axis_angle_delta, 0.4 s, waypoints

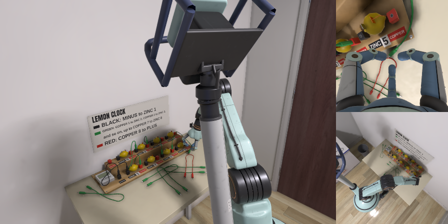R 482 -263 41, 27 15 -95, -79 -52 -31, 28, tips 0 -22 133, 19 11 133, -20 11 133. Base. Camera -300 563 697, 72 -60 -34, -65 -76 -4

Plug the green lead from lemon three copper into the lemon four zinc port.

position: -0.2 -0.4 -0.4; rotation: 0.05 0.41 -0.91 5.3; gripper: 2.8; index: 0.0 0.0 0.0; middle: 0.0 0.1 0.0
